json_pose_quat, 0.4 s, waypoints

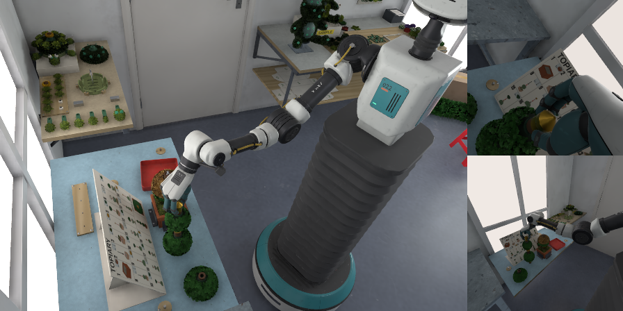R 668 -271 304, 3 1 -100, 98 19 3, 19, tips 15 29 124, 24 63 125, 6 62 125, -10 43 56, -22 42 51. Base. Camera 1036 241 1197, -53 -46 -71, -73 68 11
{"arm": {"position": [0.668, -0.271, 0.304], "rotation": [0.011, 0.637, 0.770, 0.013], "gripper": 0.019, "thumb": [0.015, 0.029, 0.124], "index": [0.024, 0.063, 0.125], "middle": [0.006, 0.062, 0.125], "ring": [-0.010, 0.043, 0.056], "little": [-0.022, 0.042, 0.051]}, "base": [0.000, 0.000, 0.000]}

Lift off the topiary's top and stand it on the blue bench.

{"arm": {"position": [0.668, -0.271, 0.306], "rotation": [0.009, 0.619, 0.785, 0.013], "gripper": 0.049, "thumb": [0.015, 0.013, 0.124], "index": [0.024, 0.080, 0.125], "middle": [0.006, 0.081, 0.125], "ring": [-0.010, 0.040, 0.060], "little": [-0.021, 0.039, 0.054]}}
